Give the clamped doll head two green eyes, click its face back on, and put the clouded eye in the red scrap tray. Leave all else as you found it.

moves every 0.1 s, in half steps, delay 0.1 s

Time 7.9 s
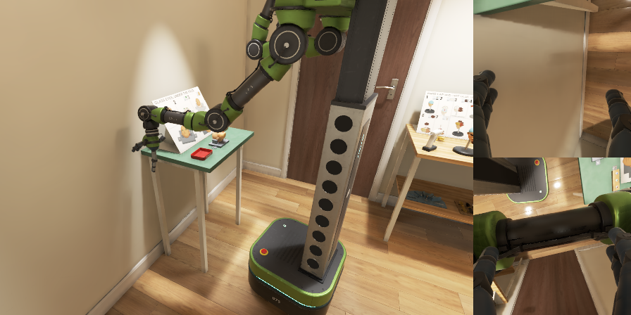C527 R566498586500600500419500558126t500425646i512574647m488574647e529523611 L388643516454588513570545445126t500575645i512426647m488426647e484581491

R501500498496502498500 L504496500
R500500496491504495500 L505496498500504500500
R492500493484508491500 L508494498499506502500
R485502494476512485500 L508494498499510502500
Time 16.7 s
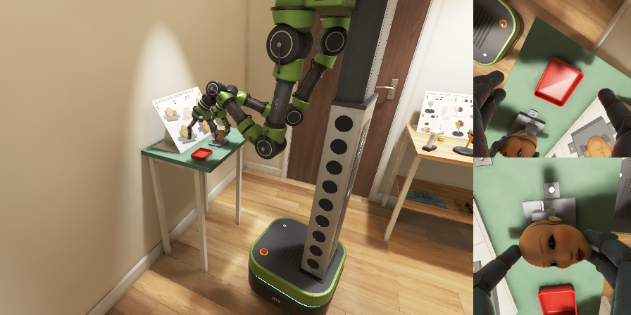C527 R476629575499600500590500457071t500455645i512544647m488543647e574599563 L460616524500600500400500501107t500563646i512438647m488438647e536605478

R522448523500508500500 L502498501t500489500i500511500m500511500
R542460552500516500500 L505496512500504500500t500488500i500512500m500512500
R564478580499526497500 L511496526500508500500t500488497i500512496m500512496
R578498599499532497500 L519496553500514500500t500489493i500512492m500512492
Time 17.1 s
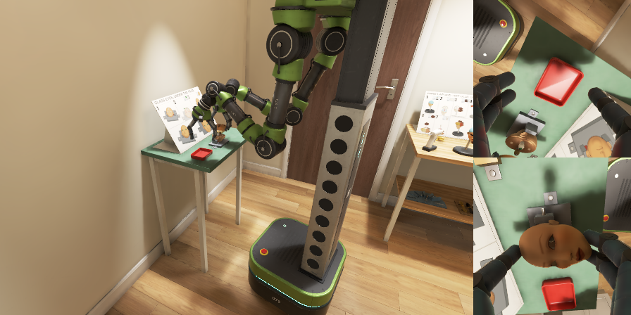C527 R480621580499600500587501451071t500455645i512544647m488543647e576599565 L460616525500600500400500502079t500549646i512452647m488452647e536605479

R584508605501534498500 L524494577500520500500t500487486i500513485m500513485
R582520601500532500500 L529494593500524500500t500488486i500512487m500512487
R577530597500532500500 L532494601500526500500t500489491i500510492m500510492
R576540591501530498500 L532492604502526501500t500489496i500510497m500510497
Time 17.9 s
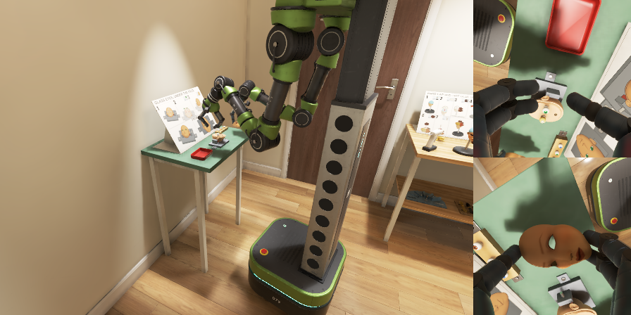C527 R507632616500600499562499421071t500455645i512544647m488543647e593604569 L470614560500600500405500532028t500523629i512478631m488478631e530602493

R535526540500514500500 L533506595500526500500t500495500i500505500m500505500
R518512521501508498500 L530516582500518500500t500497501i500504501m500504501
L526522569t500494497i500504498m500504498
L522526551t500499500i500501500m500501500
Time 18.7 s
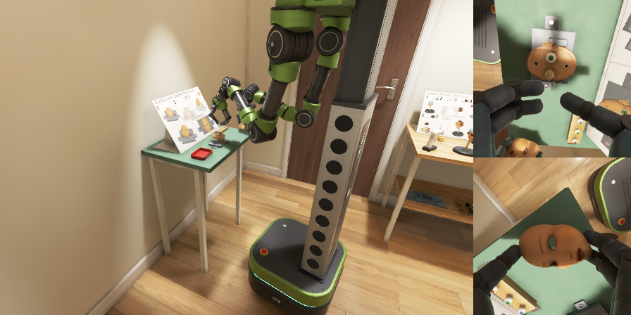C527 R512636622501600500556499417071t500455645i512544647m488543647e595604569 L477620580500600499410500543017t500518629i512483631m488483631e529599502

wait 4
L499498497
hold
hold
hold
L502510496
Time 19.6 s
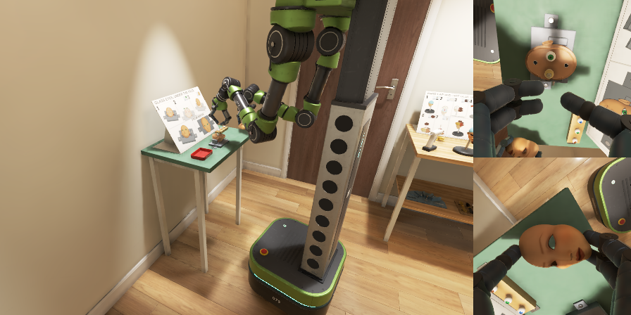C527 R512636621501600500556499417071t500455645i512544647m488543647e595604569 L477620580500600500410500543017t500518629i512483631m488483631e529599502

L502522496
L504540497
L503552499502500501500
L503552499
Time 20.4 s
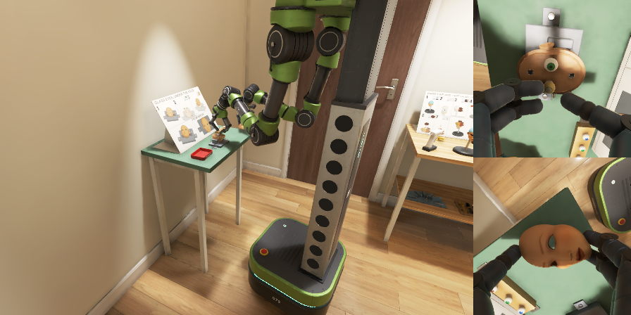C527 R512636621501600500556499417071t500455645i512544647m488543647e595604569 L477633580500600500410500543017t500518629i512483631m488483631e531601498

L501506498
hold
L501500498i500501500
hold
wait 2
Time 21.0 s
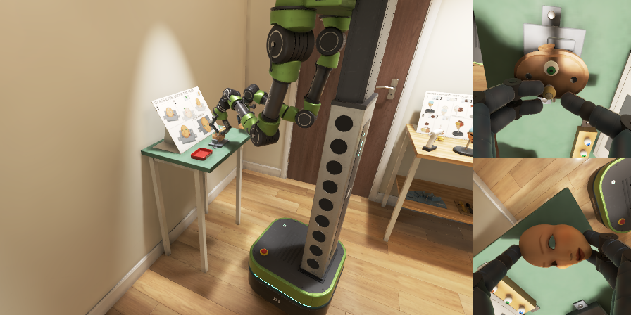C527 R512636621501600500556499417071t500455645i512544647m488543647e595604569 L477634580500600500410500543017t500518629i512483631m488483631e531601498

L503500499
L503502499
Lt500496500m500504500
Lm500505500
Lt500496500m500505500
Lt500496501m500505500
L501500498t500496501m500505500
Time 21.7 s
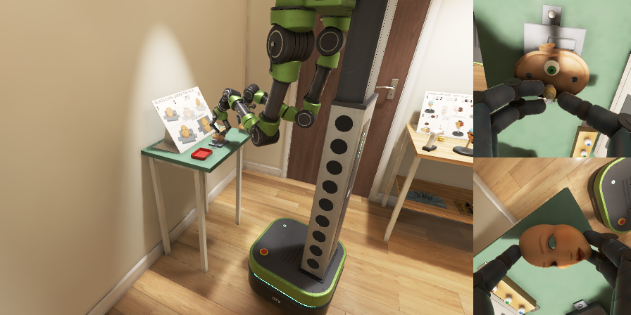C527 R512636621501600500556499417071t500455645i512544647m488543647e595604569 L477634580500600500410500543010t500513629i512483631m488488631e531601498

Lt500496501i500499500m500505500
Lt500496500i500500499m500505500
Lt500495500i500501500m500505500
Lt500498499i500503499m500501499
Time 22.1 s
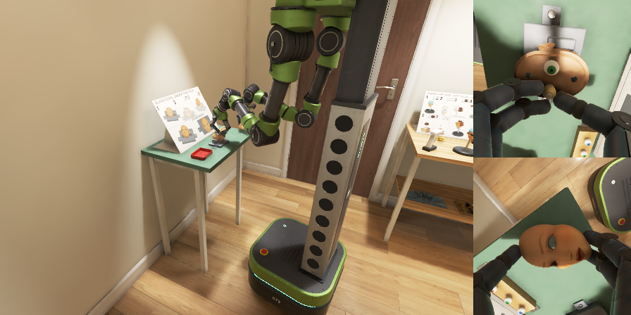C527 R512636621501600500556499417071t500455645i512544647m488543647e595604569 L477634580500600500410499543003t500508629i512483630m488494631e531601498

Lt500494495i500507497m500504496
Lt500489491i500511494m500507494
Lt500490492i500510495
L501500498t500494497i500508497m500503499
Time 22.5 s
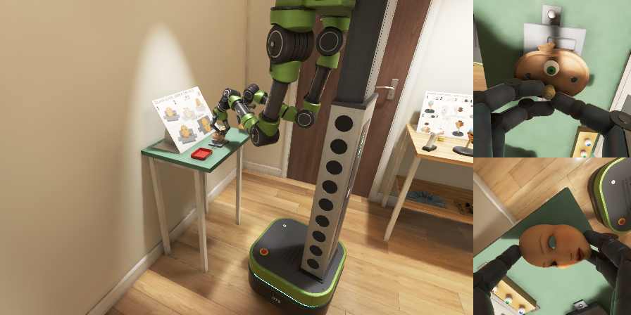C527 R512636622501600500556499417071t500455645i512544647m488543647e595604569 L477634580500600500410500543000t500506627i512484630m488498627e531601498

L501500498
L501502498t500494497i500509496
Lt500493496i500510496m500503499
Lt500492495m500504498
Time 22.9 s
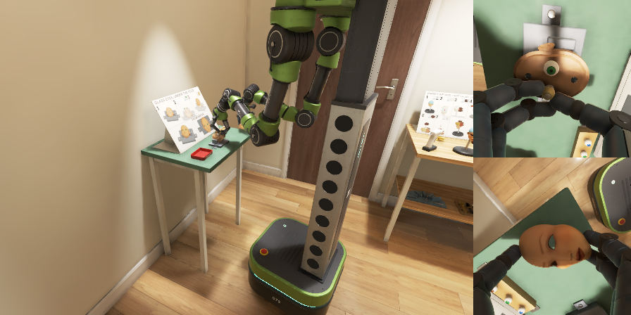C527 R512636621501600500556499417071t500455645i512544647m488543647e595604569 L477634580500600500410500543000t500506627i512484630m488498628e531601498

Lt500490494i500512495m500505497
Lt500490493i500512494
Li500513494m500505497
Lt500490494
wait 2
L501494498
L501484498
L501466498
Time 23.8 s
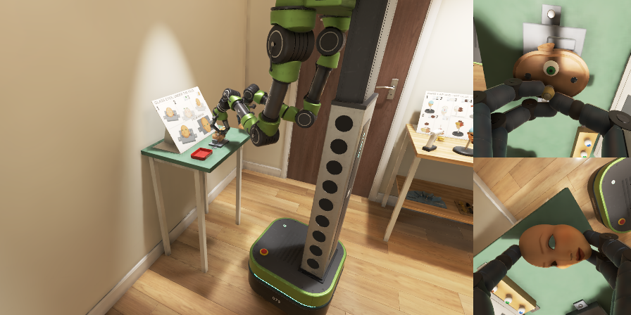C527 R512636622501600500556499417071t500455645i512544647m488543647e595604569 L477634580500600500410500543000t500506627i512484630m488499627e531601498

L500452496500498500500
L494450481500486500500
L484458462500470500500i500514493m500505497
L474476443500450500500
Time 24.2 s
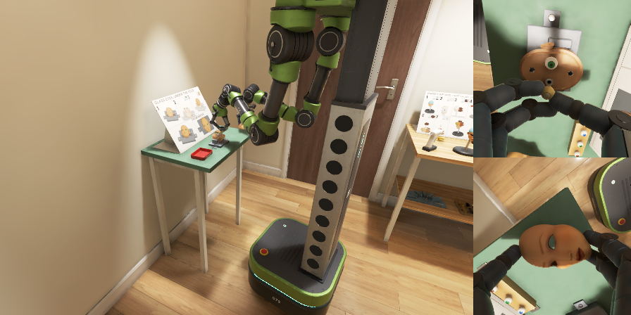C527 R512636621501600500556499417071t500455645i512544647m488543647e595604569 L476626577500600500407500537000t500506627i512484630m488499627e530600499

L466490429500438500500
L463500421500432500500
L462502418500430500500
L462506418500428500500
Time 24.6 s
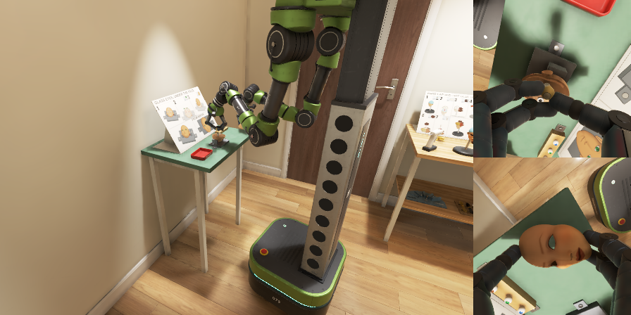C527 R512636621501600500556499417071t500455645i512544647m488543647e595604569 L471625566500600501400500504000t500506627i512484630m488500627e530601496

L462510420498430499500
L460518415498432499500
L457526411497438501500
L456536405497440501500
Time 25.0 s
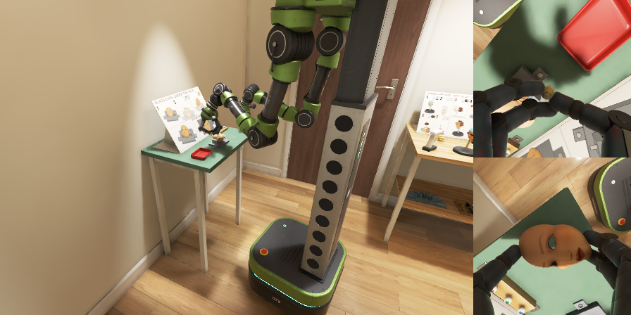C527 R512636621501600500556499417071t500455645i512544647m488543647e595604569 L463628550500600501409501458000t500506627i512484630m488500627e528602492

L456542405499444502500
L463538421500456500500
L476528444500470500500t500491495i500515492
L488514468500484500500
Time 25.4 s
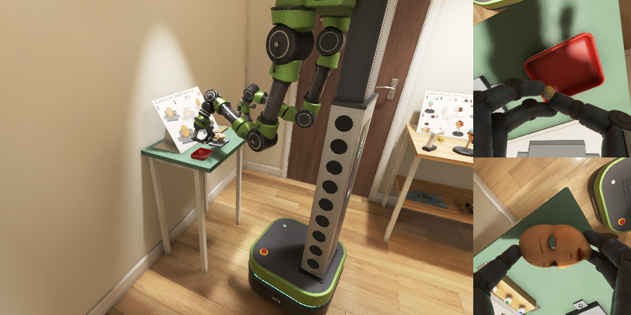C527 R512636621501600500556499417071t500455645i512544647m488543647e595604569 L456634537500600501423501436000t500506627i512484630m488500627e528602488

hold
L500500496497498501500
hold
hold
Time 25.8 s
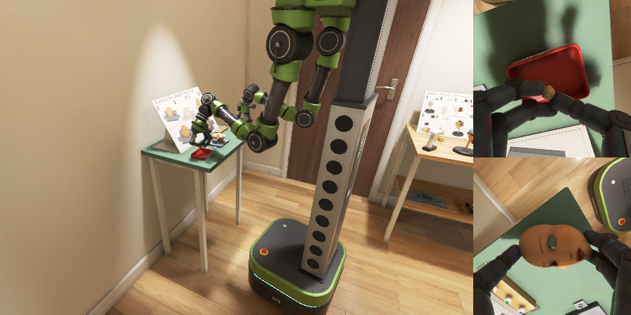C527 R512636621501600500556499417071t500455645i512544647m488543647e595604569 L455635534500600500427500432000t500506628i512484630m488500627e528603488

L501510503
L500522504
L500534504500502500500
L501538503
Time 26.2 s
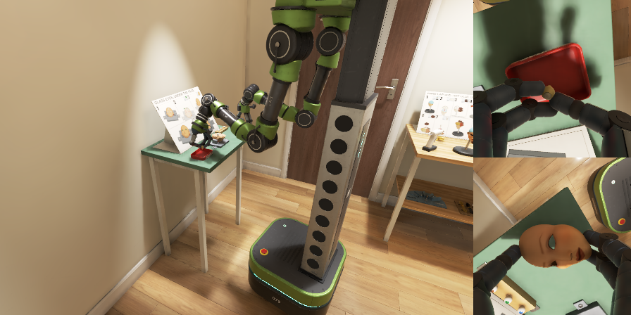C527 R512636621501600500556499417071t500455645i512544647m488543647e595604569 L455639535500600500426500432000t500506628i512484630m488500627e528603488

L502536501
L500530500
hold
L501508498t500493496i500512494m500504498
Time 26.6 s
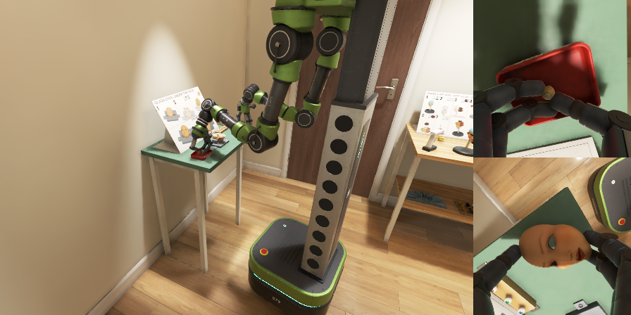C527 R512636621501600500556499417071t500455645i512544647m488543647e595604569 L455644535500600500426500433000t500506628i512484630m488500627e529603487

Lt500497499i500504498m500501499
L503500499t500501500i500499500m500499500
Lt500502500i500498500m500498500
Lt500503500i500497500m500497500
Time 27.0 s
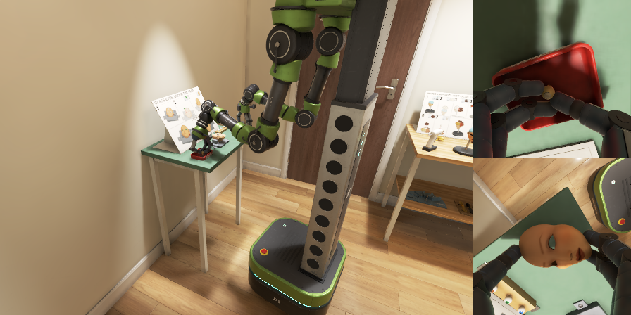C527 R512636621501600500556499417071t500455645i512544647m488543647e595604569 L455645535500600500426500433000t500507628i512483631m488498628e529603487

Lt500504499i500497499m500496499
Lt500506500i500496499m500490501
Lt500505501i500499500m500490502
Lt500504501i500502500
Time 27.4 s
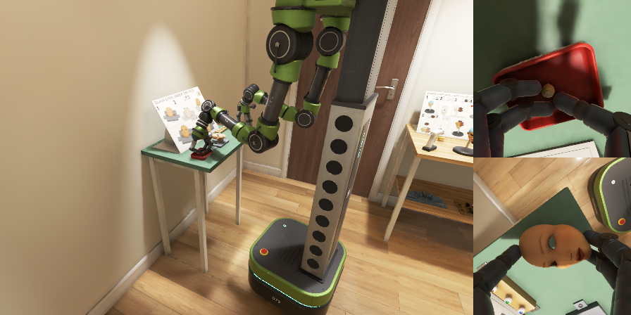C527 R512636621501600500556499417071t500455645i512544647m488543647e595604569 L455645535500600500426500433009t500512628i512479630m488492628e529603487

Lt500502501i500505501m500496502
Li500506500m500498501
hold
Li500503500
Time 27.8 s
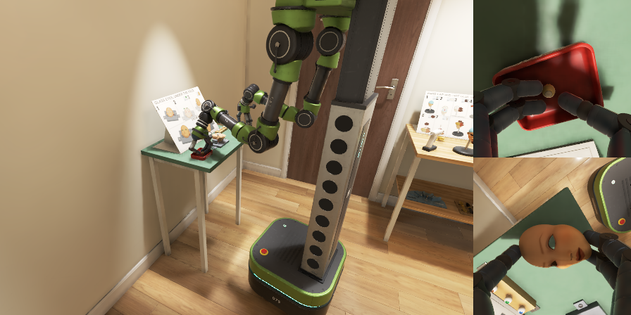C527 R512636621501600500556499417071t500455645i512544647m488543647e595604569 L455645535500600500426500433013t500515629i512484631m488486630e529603487

hold
L501498498
L501488498
L500474500t500503500i500498500m500497500
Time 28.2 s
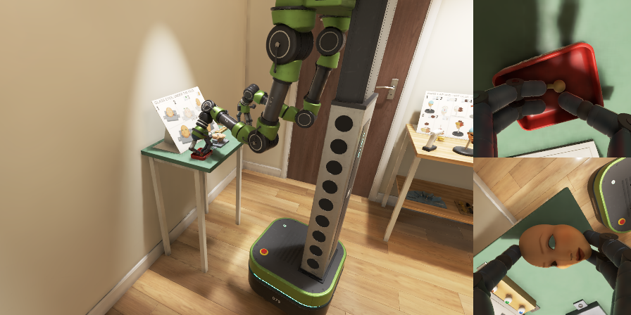C527 R512636621501600500556499417071t500455645i512544647m488543647e595604569 L455644535500600500426500433012t500515629i512486631m488486630e529603487

L502456508502508501500
L507444520502516501500
L514442542500534500500
L518446564500550500500
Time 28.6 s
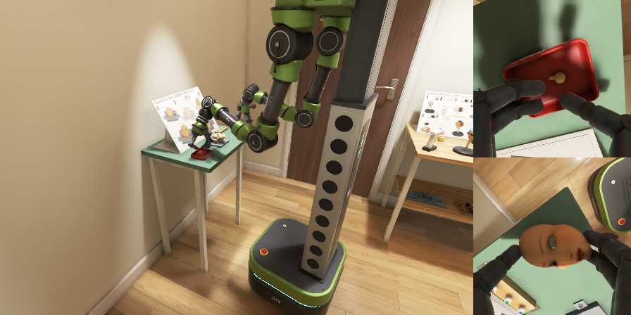C527 R512636621501600500556499417071t500455645i512544647m488543647e595604569 L456637537500600500422500437017t500518629i512484631m488484630e528602489

L521450582500562500500
L523454588500566500500
L524458590500568500500
L524460590500568500500
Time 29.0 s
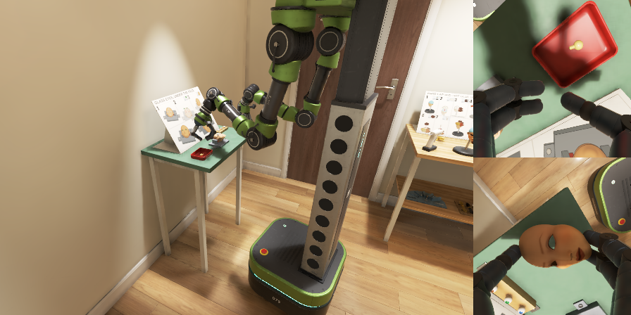C527 R512636621501600500556499417071t500455645i512544647m488543647e595604569 L459629551500600500405500469017t500518629i512484631m488483630e527601494

L525464593502568501500
L525470596503566499500
L528478604503566499500
L531484615503566499500
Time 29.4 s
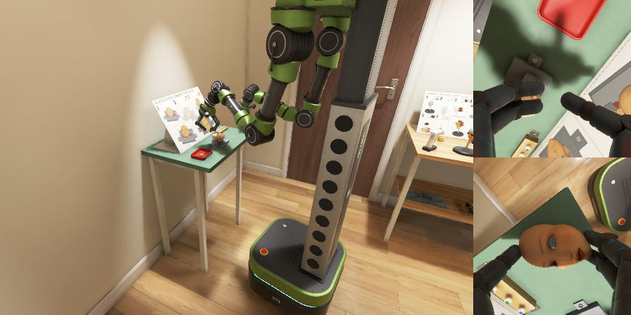C527 R512636621501600500556499417071t500455645i512544647m488543647e595604569 L463623570500600500401500515017t500518629i512484631m488483630e525599501

L533492623502568501500
L534500626502568501500
L533510625502562501500
L531516624503552499500
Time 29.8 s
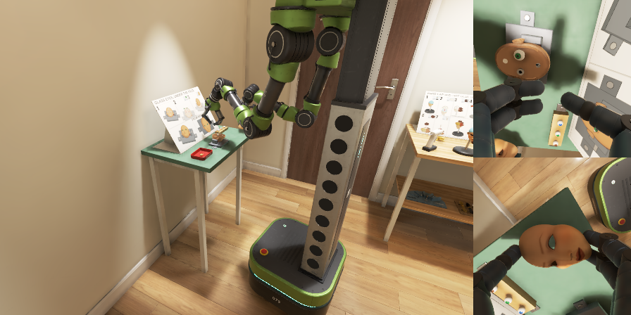C527 R512636621501600500556499417071t500455645i512544647m488543647e595604569 L468622590500600499413500549017t500518629i512484631m488483630e523594511

L531526619503540499500
L532534617503532499500
L530538612503528499500
L529538607503526499500
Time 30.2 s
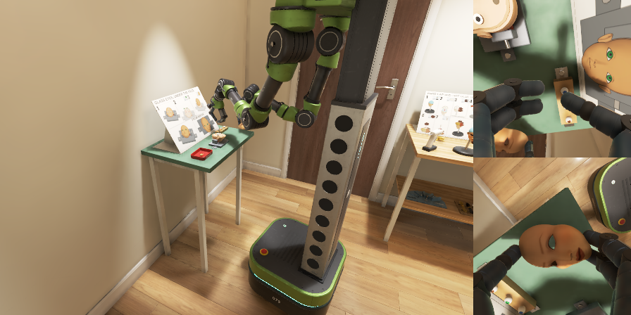C527 R512636622501600500556499417071t500455645i512544647m488543647e595604569 L473627611500600499427501569017t500518629i512484631m488483630e521587523

L524532586503520499500
L517524561502514501500
L510512533502508501500
hold
